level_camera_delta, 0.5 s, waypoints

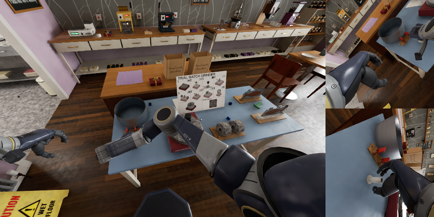R -173 648 307, 49 86 11, -21 0 98, 43, tips 15 18 125, 24 76 125, 6 76 125, -10 40 66, -22 39 59. L -448 454 195, 0 100 0, -14 0 -99, 49, tips 15 -15 125, 24 -79 125, 6 -79 125, -10 -40 66, -21 -39 60. Base. Camera 691, 0 73 68, 100 0 0

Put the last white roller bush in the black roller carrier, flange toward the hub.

R500500500500500501486t500507500i500492500m500492500r500500500l500500501 L499500500500500500501t500500500i500500500m500500500r500500500l500500500 B500500500
